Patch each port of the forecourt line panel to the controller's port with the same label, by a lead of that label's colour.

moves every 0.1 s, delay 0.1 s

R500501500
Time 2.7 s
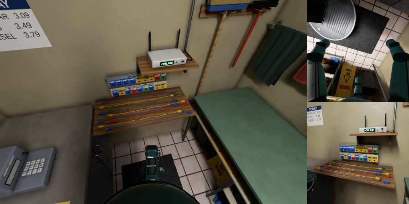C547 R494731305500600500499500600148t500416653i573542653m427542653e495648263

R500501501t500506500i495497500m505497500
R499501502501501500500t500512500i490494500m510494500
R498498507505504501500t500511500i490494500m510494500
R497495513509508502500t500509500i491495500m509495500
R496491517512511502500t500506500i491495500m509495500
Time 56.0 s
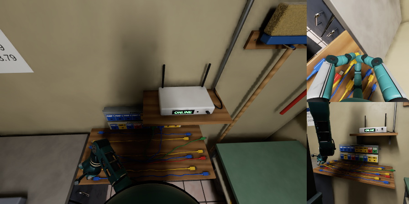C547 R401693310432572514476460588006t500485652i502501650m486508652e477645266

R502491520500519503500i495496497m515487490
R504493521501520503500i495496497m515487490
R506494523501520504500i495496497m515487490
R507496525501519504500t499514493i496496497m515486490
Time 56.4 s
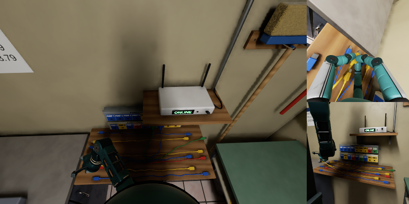C547 R403689319435569532501459591006t500485652i502501650m486508652e479646264

R509497528501519504500t499514493i496496497m515486490
R512499532502519504500i496496497m515486489
R515500533502519504500i496496497m515486489
R517502534503519504500t499514492i497496497m515486489
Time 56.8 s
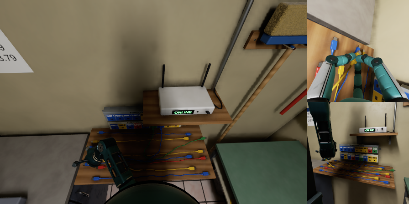C547 R407687331443565550528458587006t500485652i502501650m486508652e482646263

R520503535503519504500t499514492i497497498m515486489
R523504534503519504500t499515492i497497498m515485489
R526503532503519503500t499514492i498497498m515485489
R529504528503519503500t499515492i496496498m516484488
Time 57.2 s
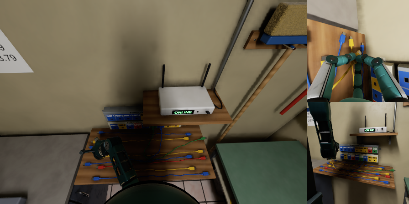C547 R415687345455560566552458574006t500485651i502501650m486508652e483647263

R531504523503519503500t499515492i498497499m515485489
R533505517503519503500t499515492i498497499m515485489
R533504511503520502500t499515492i498497499m515485489
R532503505502520502500t499515492i498497499m515484489
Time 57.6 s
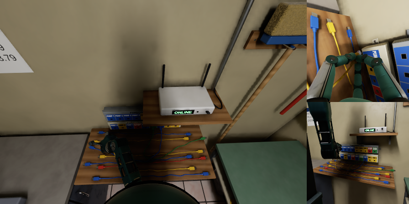C547 R428688355472556578572458556006t500485651i502501650m486508652e486647261

R529502501502519502500i498497498m515484488
R527502501502518501500t499515491i498497498m515484488
R520502501502514501500t499515491i498497498m515484488
R512503502501509500500t499516491i498497498m515484488
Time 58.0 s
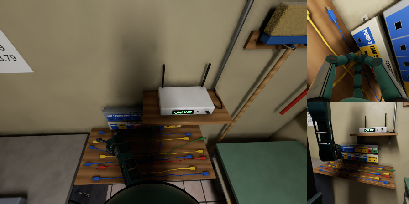C547 R441689357493553584585459533006t500485651i502501650m486508652e489649255

R506502503501505500500t499516492i498497499m515484489
Rt499516492i498497499m515484488
Rt499516492i498497499m515484488
Rt499516491i498497498m515484488
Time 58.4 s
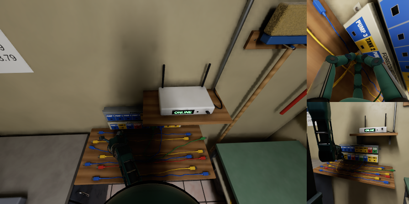C547 R445689358500552585588459525006t500485651i502501650m486508651e490649254

Rt499516491i498497498m515484488
R500501501t499516491i499497499m515484488
R499502504499500499500t499516491i498497499m515484488
R499502509t499516491i498497499m515484488
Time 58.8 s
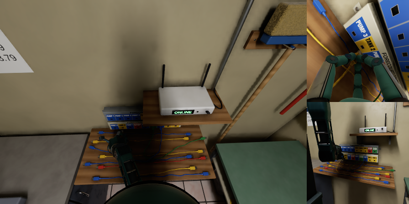C547 R445689358500552585587458525006t500485651i502501650m486508651e490649254

R499501513499501499500t499516491i498497499m515484488
R499501513t499516491i499497498m515484488
R499501512t499516491i499497498m515484488
R500502509t499516491i499497499m515484488
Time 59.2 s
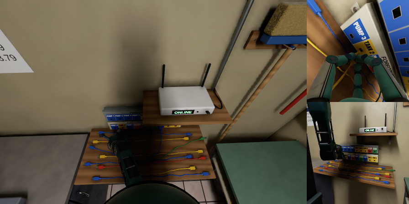C547 R445689362502553585587458525006t500485651i502501650m486508651e488648258

R500501506t499516491i498497499m515484488
R500501504t499516491i498497499m515484488
R500501503t499518490i497496498m517482486
Rt499519489i495495497m519481485
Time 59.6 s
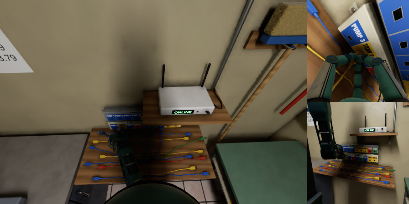C547 R445689365502553585587458525006t500485651i502501650m486508651e487648261

Rt499521487i493494495m521480482
Rt499520488i494494496m521480483
R500502503t499519489i494494496m520480483
R500502506t499519489i494495496m520480483
